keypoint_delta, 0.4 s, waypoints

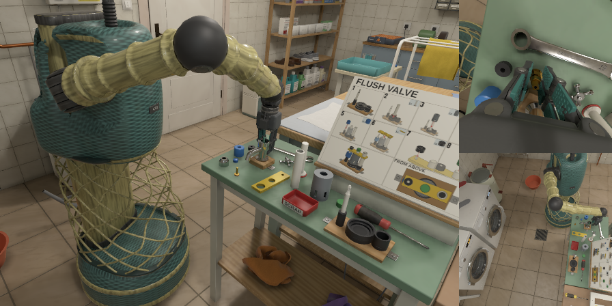R 163 556 1066, 0 100 0, 84 0 -55, 22. Camera 587, 2 48 88, 100 -3 0

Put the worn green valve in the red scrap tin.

R500496500488499508513499492
